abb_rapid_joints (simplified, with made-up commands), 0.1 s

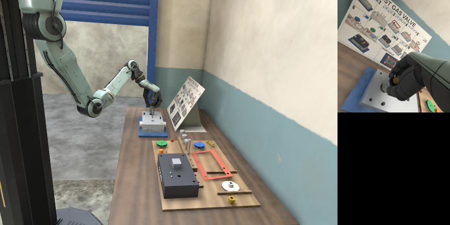R joints -71 22 104 -33 -101 44, 361 509 927, 3 1 -100, 97 22 4, 23, tips 19 34 149, 30 75 150, 7 77 150, -14 51 68. Torso joints 629. Base. Camera 748 -782 1343, -20 92 -32, 97 23 7
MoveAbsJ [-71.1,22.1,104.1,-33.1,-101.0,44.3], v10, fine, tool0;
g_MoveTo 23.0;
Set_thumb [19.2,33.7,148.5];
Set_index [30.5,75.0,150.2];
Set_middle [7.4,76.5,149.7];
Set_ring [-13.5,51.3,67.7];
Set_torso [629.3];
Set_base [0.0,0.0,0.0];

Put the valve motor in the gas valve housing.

MoveAbsJ [-71.0,21.7,103.8,-32.7,-100.1,44.8], v50, fine, tool0;
g_MoveTo 8.1;
Set_thumb [20.8,50.2,144.1];
Set_index [29.5,67.2,147.7];
Set_middle [7.3,68.1,146.6];
Set_ring [-13.5,50.5,68.2];
